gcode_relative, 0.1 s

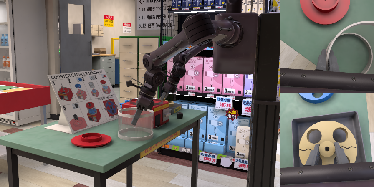R 449 -303 70, 48 -11 -87, -21 -98 0, 33. L 440 334 86, 38 11 -92, 27 -96 0, 4. Base. Camera 66 1577 420, 27 -95 -16, -96 -27 1

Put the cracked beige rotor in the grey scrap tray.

T1 G91 G1 X0.2 Y-0.4 Z-8.9 A0.0 B0.0 C0.0 S22.8
T2 G91 G1 X0.0 Y0.0 Z0.0 A0.0 B0.0 C0.0 S0.0
